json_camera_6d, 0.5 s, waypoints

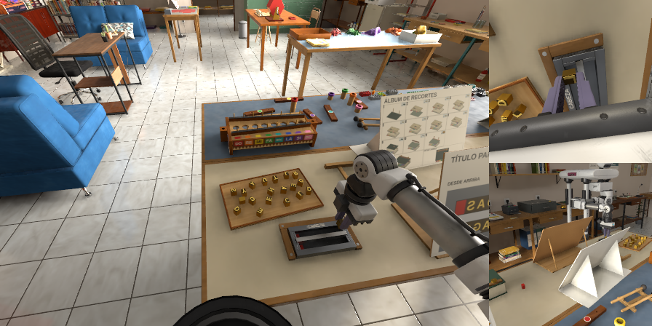R 285 170 604, 1 73 69, 15 68 -72, 20. Base. Head -8 43. Camera 601, 0 -73 -69
{"arm": {"position": [0.285, 0.170, 0.604], "rotation": [0.989, -0.105, 0.102, 0.146, 0.679, -0.719], "gripper": 0.020}, "base": [0.000, 0.000, 0.000], "head": [-0.141, 0.755]}

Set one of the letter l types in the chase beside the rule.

{"arm": {"position": [0.284, 0.180, 0.611], "rotation": [0.988, -0.106, 0.113, 0.155, 0.686, -0.711], "gripper": 0.000}, "base": [0.000, 0.000, 0.000], "head": [-0.140, 0.755]}
